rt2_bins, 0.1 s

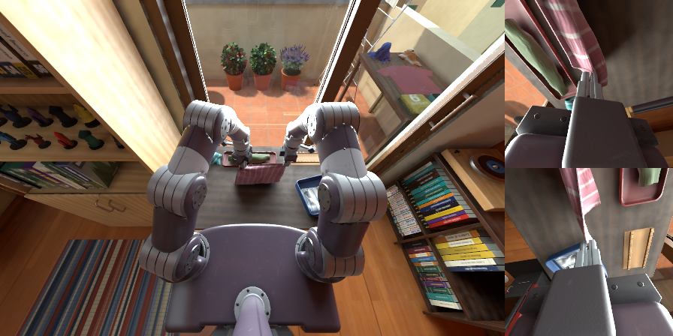R 480 -167 204, 0 1 -100, 100 0 0, 2. L 481 46 187, 1 0 -100, -82 57 -1, 2. Base. Head 0 57. Camera 13 -1 894, 54 0 -84, 0 -100 0

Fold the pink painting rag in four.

0 121 128 123 128 128 128 247 121 128 123 128 128 128 247 128 128 128 128 128
